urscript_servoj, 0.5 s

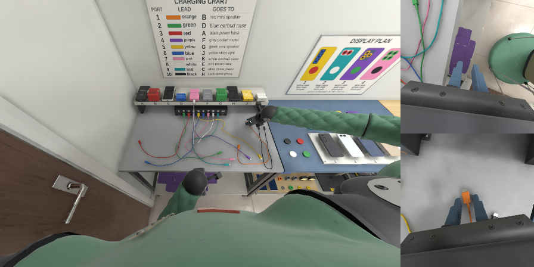R joints 46 72 -78 112 46 -44 40, 673 -439 822, 46 11 -88, 25 -97 0, 25. L joints -13 11 -49 137 -8 -101 -51, 336 -61 845, 28 -18 -94, -95 10 -30, 21. Torso joints 802. Base. Head -9 54. Camera 129 -18 1550, 57 -9 -82, -16 -99 0
servoj([0.8047, 1.2596, -1.3691, 1.9514, 0.7966, -0.7664, 0.7040]) # right
rq_move(197) # right
servoj([-0.2219, 0.1898, -0.8536, 2.3885, -0.1403, -1.7673, -0.8886]) # left
rq_move(206) # left
set_torso([0.802])
set_base([0.000, 0.000, 0.0000])
set_head([-0.1636, 0.9476])

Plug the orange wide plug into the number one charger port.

servoj([0.8240, 1.2539, -1.4005, 1.9430, 0.7877, -0.7558, 0.7177]) # right
rq_move(255) # right
set_base([0.000, 0.000, 0.0001])
